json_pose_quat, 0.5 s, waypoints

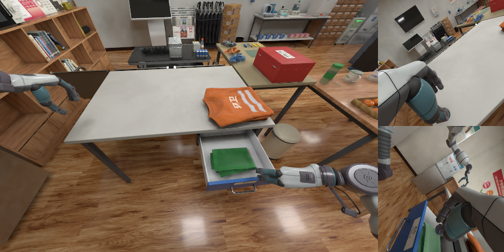R 387 -336 817, 46 32 -83, 0 93 36, 4, tips 21 46 153, 30 70 154, 6 71 154. L 692 457 1012, 13 -3 -99, -97 21 -13, 53, tips 21 -21 154, 30 -95 155, 6 -95 154. Base. Head -6 49. Camera 226 -8 1347, 66 -6 -75, -10 -100 0
{"right": {"position": [0.387, -0.336, 0.817], "rotation": [0.234, 0.045, 0.955, 0.176], "gripper": 0.004, "thumb": [0.021, 0.046, 0.153], "index": [0.030, 0.070, 0.154], "middle": [0.006, 0.071, 0.154]}, "left": {"position": [0.692, 0.457, 1.012], "rotation": [0.041, -0.625, 0.778, -0.054], "gripper": 0.053, "thumb": [0.021, -0.021, 0.154], "index": [0.030, -0.095, 0.155], "middle": [0.006, -0.095, 0.154]}, "base": [0.000, 0.000, 0.000], "head": [-0.098, 0.851]}

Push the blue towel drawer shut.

{"right": {"position": [0.347, -0.316, 0.776], "rotation": [0.329, 0.064, 0.926, 0.171], "gripper": 0.006, "thumb": [0.021, 0.045, 0.153], "index": [0.030, 0.071, 0.154], "middle": [0.006, 0.072, 0.155]}, "left": {"rotation": [0.041, -0.625, 0.778, -0.053], "index": [0.030, -0.095, 0.154]}, "head": [-0.099, 0.852]}
